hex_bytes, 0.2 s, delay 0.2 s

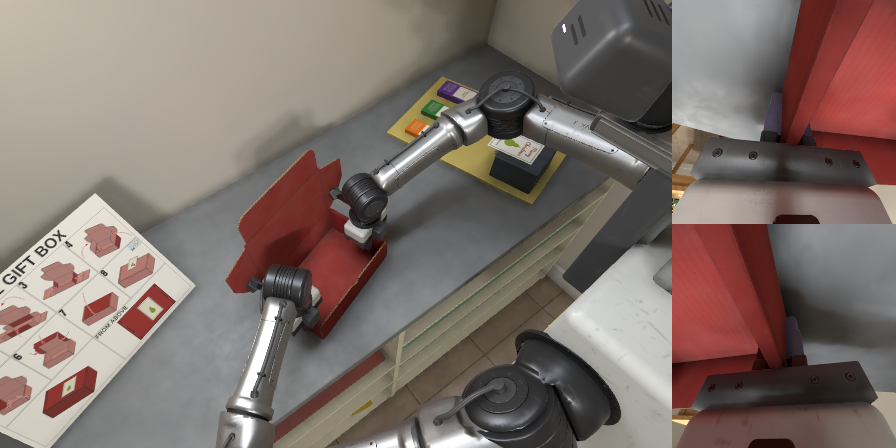R 2 851 510, 0 100 0, 60 0 80, 9. L -143 851 317, 0 100 0, 60 0 80, 9. Base. Camera 880, -7 83 55, 100 8 0

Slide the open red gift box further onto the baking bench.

800800800800800800FD2800800800800800800E9597B7D882B
